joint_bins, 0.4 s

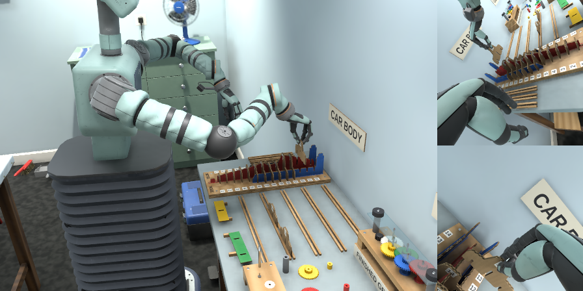R joints 64 28 -49 82 57 -90 79, 612 -64 143, 6 0 -100, 100 7 6, 0, tips 13 32 104, 17 44 106, 3 45 105. L joints 52 78 -59 129 78 -53 38, 407 193 137, 0 0 -100, -70 71 0, 30, tips 12 -18 105, 18 -60 106, 4 -61 105. Torso joints 285. Base. Camera 265 -1309 751, 5 90 -43, 100 -8 -5

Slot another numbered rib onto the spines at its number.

134 107 123 111 119 129 135 0 128 128 128 128 128 128 128 128 128 128 128 128 128 128 127 129 95 128 128 128 128 128 128 128 128 128 128 128 128 128
